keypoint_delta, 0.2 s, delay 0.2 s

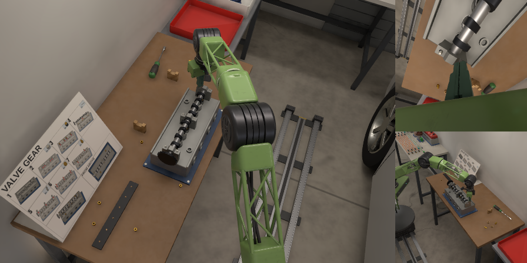R 121 1060 1000, 0 100 0, -89 0 -45, 0. Base. Camera 1205, 9 81 58, 99 -11 0

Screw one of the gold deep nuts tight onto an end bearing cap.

R500502500504500501495500499 B500500500
